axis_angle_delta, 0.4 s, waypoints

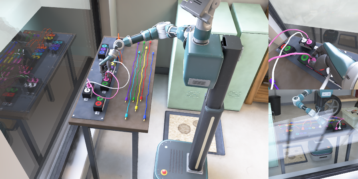R 578 -134 63, -22 65 -72, 96 26 -7, 2, tips 15 35 125, 18 58 126, 7 45 63, -10 43 56, -22 42 51. Base. Camera 196 1061 1120, 12 -72 -69, -99 -16 0

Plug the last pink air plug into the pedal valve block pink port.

position: -0.1 0.0 0.3; rotation: -0.74 0.61 0.26 0.3; gripper: 0.7; thumb: 0.0 -0.3 -0.1; index: -0.2 0.3 -0.1; middle: 0.0 0.0 0.0; ring: 0.0 0.0 0.0; little: 0.0 0.0 0.0
base: 0.0 0.0 0.0
